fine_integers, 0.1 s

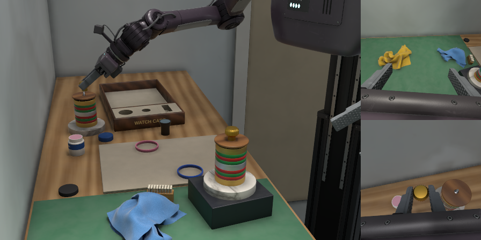R 440 -548 185, 62 -43 -66, -58 -82 0, 29. L 458 332 324, 67 -51 -54, -61 -79 -1, 110. Base. Camera 1018 642 587, -58 -73 -37, -79 62 0
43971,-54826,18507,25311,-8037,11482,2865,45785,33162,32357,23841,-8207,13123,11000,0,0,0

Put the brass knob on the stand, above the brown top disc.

42430,-56928,18330,24828,-8847,11248,2277,45785,33158,32320,23839,-8186,13112,11000,-8,-8,1
